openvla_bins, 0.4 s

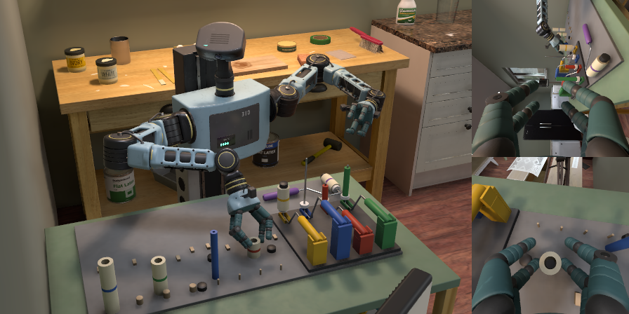R 52 217 1493, 34 92 -18, -87 24 -43, 42, tips 18 -29 131, 19 29 131, -19 22 131, -19 -23 131. L 390 -107 1864, -48 42 -77, 1 88 48, 34, tips 18 26 131, 19 -25 130, -19 -25 131, -19 25 131. Base. Camera 950, -1 -89 -46

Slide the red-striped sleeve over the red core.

134 80 110 128 128 128 95 128 128 128 128 128 128 128 128 128 128 128 128 128 128 128 128 128 128 80 128 128 128 128 128 128 128 128 128 128 128 128 128 128 128
